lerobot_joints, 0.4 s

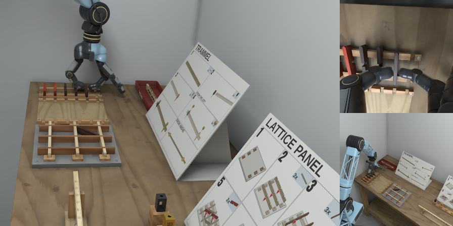R joints -2 37 4 108 -1 38 22, 680 53 14, -5 2 -100, 96 -28 -5, 11, tips 0 -19 158, 30 125 157, 0 15 161, -30 125 157. Torso joints 490. Camera 115 -1386 569, 51 78 -38, 86 -50 11
{"j1.pos": -1.6, "j2.pos": 37.0, "j3.pos": 3.5, "j4.pos": 107.7, "j5.pos": -1.5, "j6.pos": 38.2, "j7.pos": 22.2, "grip.pos": 7, "thumb_x.pos": 0.0, "thumb_y.pos": -18.8, "thumb_z.pos": 158.4, "index_x.pos": 30.3, "index_y.pos": 124.6, "index_z.pos": 157.1, "middle_x.pos": 0.0, "middle_y.pos": 15.3, "middle_z.pos": 160.5, "ring_x.pos": -30.3, "ring_y.pos": 124.5, "ring_z.pos": 156.8, "t1.pos": 490.4}

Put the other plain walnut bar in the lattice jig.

{"j1.pos": -1.6, "j2.pos": 37.0, "j3.pos": 3.5, "j4.pos": 107.7, "j5.pos": -1.5, "j6.pos": 38.2, "j7.pos": 22.2, "grip.pos": 0, "thumb_x.pos": 0.0, "thumb_y.pos": -12.3, "thumb_z.pos": 157.9, "index_x.pos": 30.3, "index_y.pos": 123.9, "index_z.pos": 157.4, "middle_x.pos": 0.0, "middle_y.pos": 7.4, "middle_z.pos": 160.5, "ring_x.pos": -30.3, "ring_y.pos": 124.2, "ring_z.pos": 157.2, "t1.pos": 490.4}
